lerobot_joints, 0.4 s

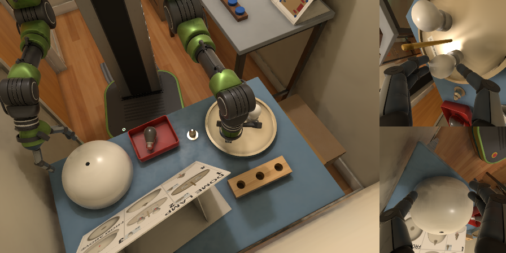R joints 0 -5 107 -11 -61 -143, 521 -212 82, 13 20 -97, -86 51 -1, 99, tips 0 -59 146, 12 58 147, -12 58 147. L joints 11 23 73 3 -92 150, 533 345 86, -54 19 -82, 77 -28 -58, 53, tips 0 36 145, 12 -34 146, -12 -34 146. Torso joints 659. Base. Camera 933 168 868, -46 5 -89, 20 98 -5
{"right_j1.pos": 0.1, "right_j2.pos": -4.8, "right_j3.pos": 107.0, "right_j4.pos": -11.5, "right_j5.pos": -61.3, "right_j6.pos": -142.9, "right_grip.pos": 79, "right_thumb_x.pos": 0.0, "right_thumb_y.pos": -58.7, "right_thumb_z.pos": 145.7, "right_index_x.pos": 11.5, "right_index_y.pos": 57.6, "right_index_z.pos": 146.7, "right_middle_x.pos": -11.5, "right_middle_y.pos": 57.6, "right_middle_z.pos": 146.8, "left_j1.pos": 11.0, "left_j2.pos": 23.3, "left_j3.pos": 72.8, "left_j4.pos": 2.6, "left_j5.pos": -91.9, "left_j6.pos": 149.5, "left_grip.pos": 42, "left_thumb_x.pos": 0.0, "left_thumb_y.pos": 35.5, "left_thumb_z.pos": 145.0, "left_index_x.pos": 11.5, "left_index_y.pos": -34.2, "left_index_z.pos": 146.4, "left_middle_x.pos": -11.5, "left_middle_y.pos": -34.2, "left_middle_z.pos": 146.4, "t1.pos": 659.0, "forward.pos": 0.0, "left.pos": 0.0, "turn_left.pos": 0.0}

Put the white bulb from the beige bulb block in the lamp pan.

{"right_j1.pos": 0.1, "right_j2.pos": -4.8, "right_j3.pos": 107.0, "right_j4.pos": -11.5, "right_j5.pos": -61.2, "right_j6.pos": -142.9, "right_grip.pos": 79, "right_thumb_x.pos": 0.0, "right_thumb_y.pos": -58.9, "right_thumb_z.pos": 145.6, "right_index_x.pos": 11.5, "right_index_y.pos": 57.6, "right_index_z.pos": 146.5, "right_middle_x.pos": -11.5, "right_middle_y.pos": 57.6, "right_middle_z.pos": 146.7, "left_j1.pos": 11.0, "left_j2.pos": 23.1, "left_j3.pos": 73.1, "left_j4.pos": 2.6, "left_j5.pos": -91.9, "left_j6.pos": 149.6, "left_grip.pos": 27, "left_thumb_x.pos": 0.0, "left_thumb_y.pos": 26.3, "left_thumb_z.pos": 144.5, "left_index_x.pos": 11.5, "left_index_y.pos": -26.7, "left_index_z.pos": 146.4, "left_middle_x.pos": -11.5, "left_middle_y.pos": -26.7, "left_middle_z.pos": 146.4, "t1.pos": 659.0, "forward.pos": -0.1, "left.pos": 0.1, "turn_left.pos": 0.0}
